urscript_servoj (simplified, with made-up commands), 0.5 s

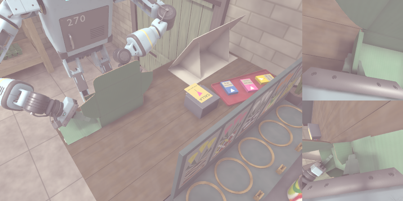R joints 48 55 -42 99 92 -53 24, 494 -241 46, 27 67 -70, 1 -72 -69, 0. L joints 92 16 -102 99 -139 77 -86, 491 20 21, 46 0 -89, 0 -100 0, 9. Torso joints 458. Base. Camera 1097 -353 736, -54 42 -73, 61 79 0
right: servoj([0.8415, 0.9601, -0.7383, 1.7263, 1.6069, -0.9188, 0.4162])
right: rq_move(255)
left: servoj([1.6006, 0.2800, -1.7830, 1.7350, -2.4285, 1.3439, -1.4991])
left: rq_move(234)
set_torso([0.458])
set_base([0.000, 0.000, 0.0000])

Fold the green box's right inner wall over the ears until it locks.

right: servoj([0.8869, 1.1736, -0.6802, 1.7680, 1.6222, -1.0738, 0.3924])
left: servoj([1.5983, 0.2802, -1.7844, 1.7348, -2.4380, 1.3400, -1.4961])
left: rq_move(255)
set_base([0.000, 0.000, 0.0002])
